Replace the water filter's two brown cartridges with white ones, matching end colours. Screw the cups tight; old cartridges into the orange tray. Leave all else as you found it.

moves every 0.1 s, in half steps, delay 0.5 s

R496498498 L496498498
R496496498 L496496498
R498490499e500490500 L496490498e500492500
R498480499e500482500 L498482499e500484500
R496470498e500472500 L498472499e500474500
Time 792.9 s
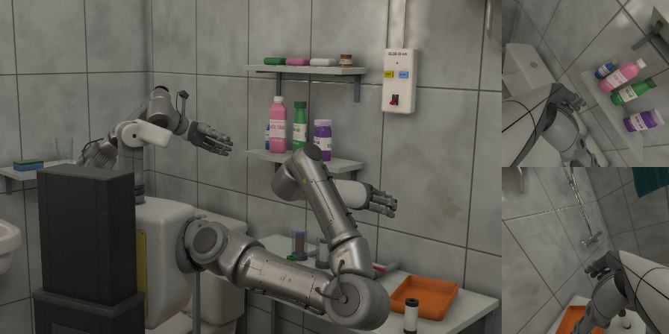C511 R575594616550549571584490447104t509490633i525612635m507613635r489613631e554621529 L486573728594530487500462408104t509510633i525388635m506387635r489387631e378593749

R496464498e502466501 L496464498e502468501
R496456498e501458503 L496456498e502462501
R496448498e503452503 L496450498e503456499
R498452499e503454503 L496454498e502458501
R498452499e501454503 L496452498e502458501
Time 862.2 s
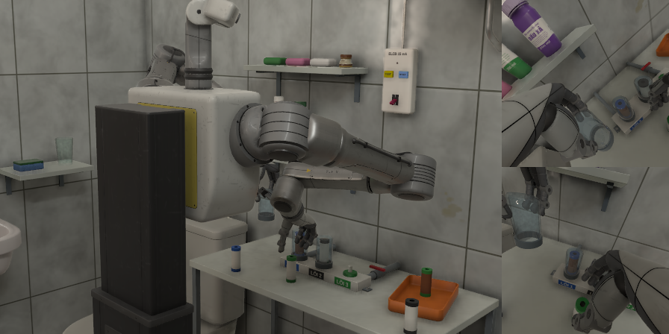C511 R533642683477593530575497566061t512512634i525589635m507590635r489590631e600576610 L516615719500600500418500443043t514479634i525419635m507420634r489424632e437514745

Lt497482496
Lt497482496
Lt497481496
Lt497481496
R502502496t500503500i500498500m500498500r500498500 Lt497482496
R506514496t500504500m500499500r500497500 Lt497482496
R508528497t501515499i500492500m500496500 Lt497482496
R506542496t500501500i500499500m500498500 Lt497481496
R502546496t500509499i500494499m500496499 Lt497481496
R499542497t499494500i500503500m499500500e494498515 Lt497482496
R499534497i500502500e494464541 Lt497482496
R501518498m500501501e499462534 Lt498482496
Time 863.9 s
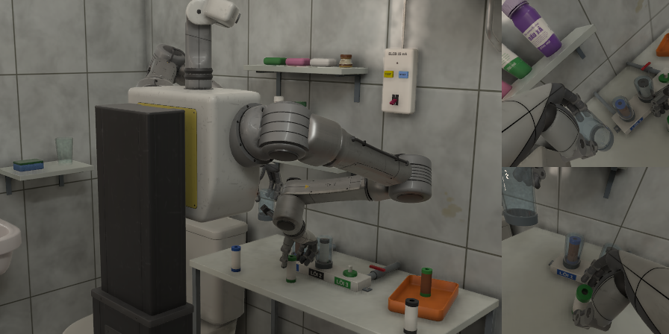C511 R535655682477593530575497566053t513517634i525586635m506587635r489587631e598577612 L516615719500600500418500443043t514479634i525419635m507420634r489424632e437514745

Rt501509501i500491500m500491500r500491500 Lt498482496
Rt502511500i500489500m500489500r500489500 Lt498482496
Rt502511500i500489500m500489500r500489500 Lt498482496
Rt502511500i500489500m500489500r500489500 Lt498482496
Rt501504500i500495500m500499500r500494500 Lt498482496
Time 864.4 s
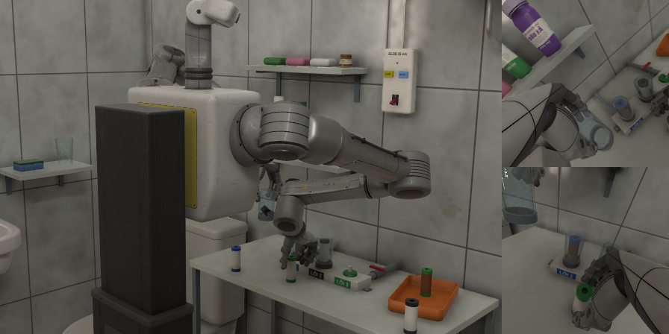C511 R535655682477593530575497566053t513516634i525586635m507586636r489586632e598576614 L516615719500600500418500443043t514479634i525419635m507420634r489424632e437514745

Rt501513496i499493498m500496498r500495500 Lt498482496
Rt503530488i498485495m500492496 Lt498482496
Rt505543478i497477490m499486494 Lt498482496
R499494497t505540480i497476490 Lt498482496
R499480497t505539480i497473489m499484494r500498500 Lt498482496
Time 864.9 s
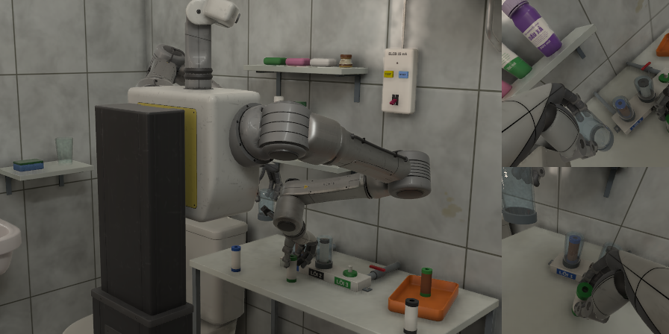C511 R535655682477593530575497566024t515530635i525570636m507571636r489569632e598575614 L516615719500600500418500443043t514479634i525419635m507420634r489424632e437514745

R499462497t504538481 Lt498482496
R499436497t504538481 Lt498482496
R501412498t504538481m500483493 L502498494t498482496
R503396497t504538481 L507498488500504500500t498482496
R506394496t504538481 L517498479500508500500t498482496
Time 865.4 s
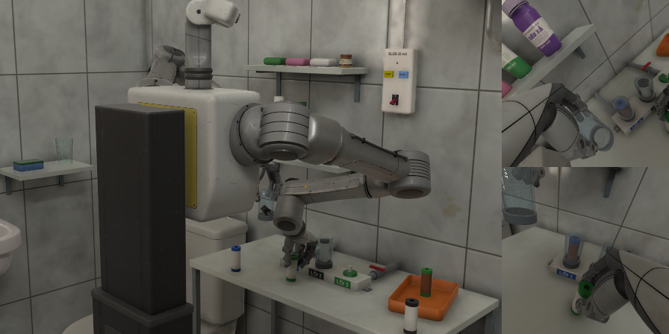C511 R535653683477593530575497566020t516535633i525571635m506572635r489566632e598575614 L516615719500600500418500443043t514479634i525419635m507420634r489424632e437514745

R522398494500502500500t504538481 L531498465500512500500t498482496
R544408492498504499500t504538481 L543498453501516498500t498482496
R574432489496508498500t504538481 L549498449501518498500t498482496
R592458486496510498500t504538481 L546500450500516500500t498482496
R604480484497512497500t504538481 L536498460500512500500t498482496e553498491
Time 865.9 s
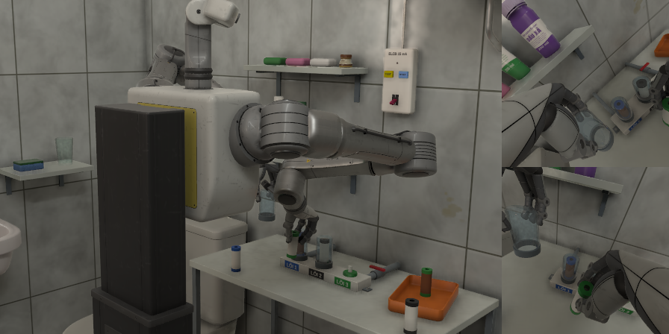C511 R535634682477593530575497566019t516535633i527570635m506572635r489565632e601563615 L517615718500600500417500444043t514479634i525419635m507420634r489424632e437514745

R606494483497512497500t504538481 L522498472500508500500t498482496
R602506483495512496500t504538481 Lt498482496
R590518485495512496500t504538481 L500498496t498482496
R567542489497508497500t504538481 Lt498482496
R544562492499506497500t504538481e504530484 Lt498482496
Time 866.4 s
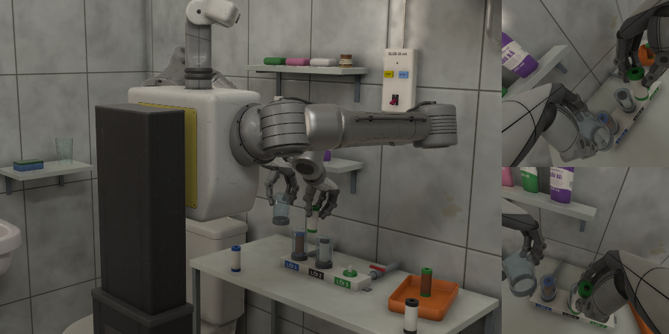C511 R555616680481594529580497560019t516535633i527570635m506572635r489565632e610543601 L529615706500600500410500457043t514479634i525419635m507420634r489424632e454515744

R523570496t504538481 Lt498482496
R507568499t504538481 Lt498482496
R499556497t504538481 Lt498482496
R497538497t504538481i494473488 Lt498482496
R496518498t504538481 Lt498482496
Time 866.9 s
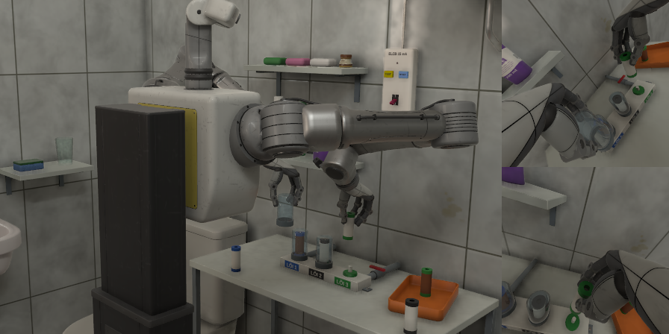C511 R576625676486595528584497553019t516535633i527570635m506572635r489565632e614544588 L530615705500600500409500459043t514479634i525419635m507420634r489424632e455515744

R496506498t504538481m501483493 Lt498482496
Rt504538481 Lt498482496
Rt503538481 Lt498482496
Rt503538481i499473489 Lt498482496
Rt503539481m500484494 Lt498482496
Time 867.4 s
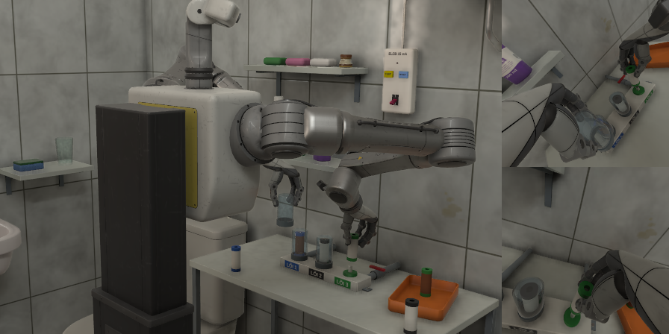C511 R577637676486595528585497553020t516535633i525571635m505571635r489565632e613552589 L530615705500600500409500459043t514479634i525419635m507420634r489424632e456515744

Rt503539481 Lt498482496m499506498
R498498499t503538482 Lt498482496
Rt503538481 Lt498482496
R498498499t503538481 Lt498482497
Rt503538481 Lt498482497
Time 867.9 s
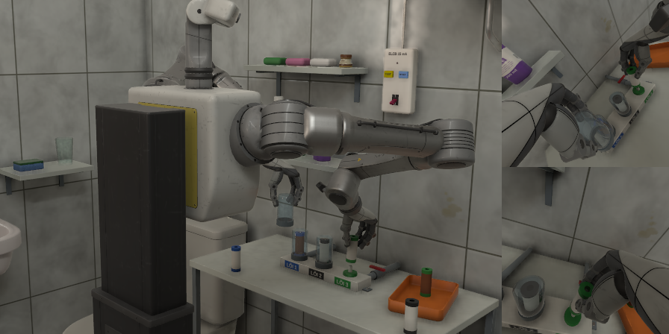C511 R577638676486595528585497553020t516534633i524570635m507571635r489565632e613553589 L530615705500600500409500459043t514479634i525419635m507420634r489424632e456515744

Rt502538481 Lt498482497
R496500498497500497500t502538482 Lt498481496
R493504497496500490500t502538482 Lt498481496
R491506496496500488500t502538482 Lt498481496
R493508497t502538482 Lt498481496
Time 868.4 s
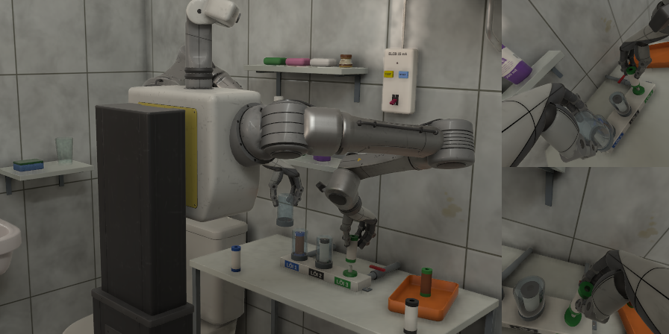C511 R577638677486595528585497553020t516535633i524570635m507571636r489565632e613553589 L530615705500600500409500458043t514479634i525419635m506420634r489424632e456515744

R497510497t502538482 Lt498481496
R499510497t502538482 Lt498481496
R499510497t502538482m499483493 Lt498481496
R499510497t502538482 Lt498481496m501505499
R498510499t502538482 Lt498481496
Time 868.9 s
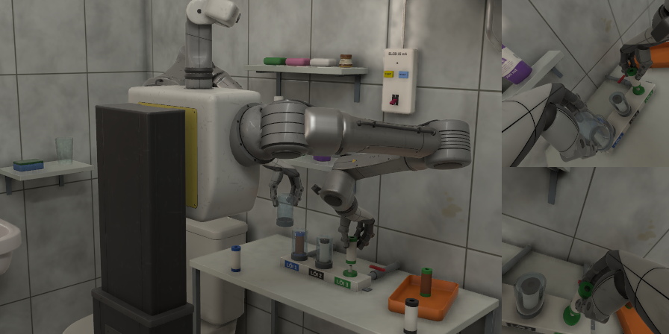C511 R576639676492596526584493553020t516534633i524570635m507571636r489565632e612554592 L530615705500600500409500458043t514479634i525419635m506420634r489424632e456515744

R498510499t502538482 Lt498481496
R499510497t501538482 Lt498482496
R499510497t501538482 Lt498482496
R499510497t501538482 Lt498482496
R500510500t501538482 Lt498482496
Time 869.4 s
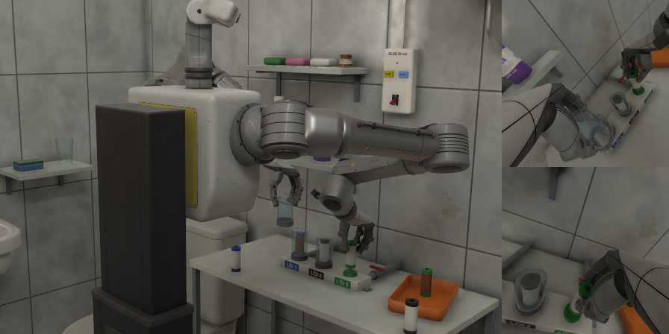C511 R576642676492596526584493553020t516535633i524570635m506571636r489565632e612556593 L530615705500600500409500459043t514479634i525419635m506420634r489424632e456515744

R500510500t501538482 Lt498482496
R499510497t501538482 Lt498482496
R499510497t501538482 Lt498482496
R501514498498500499500t501538482 Lt498482496
R501518498t500538482 L501498498500502500500t498482496
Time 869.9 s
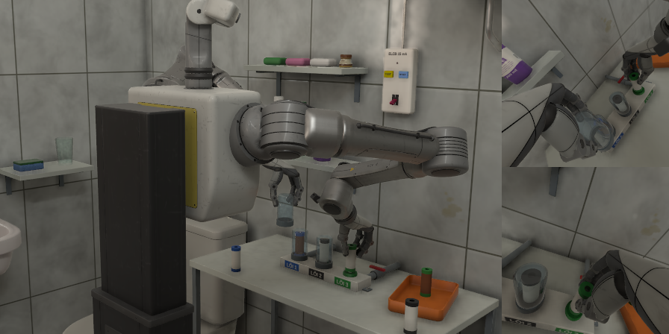C511 R576645676492596526584493553020t516535633i524570635m506571636r489565632e612558593 L530615705500600500409500458043t514479634i525419635m507420634r489424632e456515744

R501522498t500538482 Lt498482496
R501526498t505540479i498475490m500485494 Lt498482496
R501530498t505540480 Lt498482496
R501530498t505540480m500486495 Lt498482496
R501522498t505540480i494477491 Lt498482496
